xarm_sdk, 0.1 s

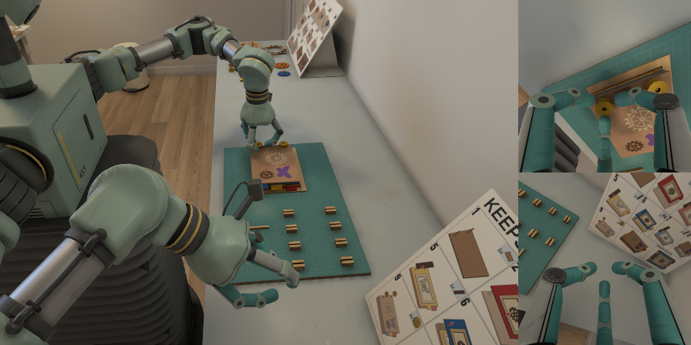R 481 -353 183, 70 0 -71, 0 -100 -1, 27, tips 0 -22 146, 18 10 146, -19 11 146. L 486 201 39, 0 0 -100, 99 11 0, 32, tips 0 24 133, 20 -12 133, -21 -12 132. Base. Camera 442 -667 626, 4 79 -62, 100 -7 -2
right.set_servo_cartesian([480.5, -352.7, 182.6, -179.6, -44.7, -0.2])
right.set_gripper_position(161)
right.move_thumb(0.0, -21.8, 146.2)
right.move_index(18.4, 10.4, 146.3)
right.move_middle(-18.7, 10.6, 146.4)
left.set_servo_cartesian([485.8, 200.7, 39.0, -179.9, 0.2, 96.5])
left.set_gripper_position(190)
left.move_thumb(0.0, 24.0, 132.8)
left.move_index(20.4, -11.8, 132.7)
left.move_middle(-21.0, -11.8, 132.2)
base.move(0.0, 0.0, 0.0)

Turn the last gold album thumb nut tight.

right.set_servo_cartesian([480.5, -352.8, 182.6, -179.6, -44.7, -0.2])
right.move_thumb(0.0, -22.3, 146.2)
right.move_index(17.7, 10.5, 146.1)
right.move_middle(-18.2, 10.7, 146.4)
left.set_servo_cartesian([485.8, 200.2, 38.8, -179.9, 0.1, 132.0])
left.set_gripper_position(189)
left.move_index(20.3, -11.8, 132.7)
left.move_middle(-21.1, -11.9, 132.2)
base.move(0.1, -0.1, 0.0)
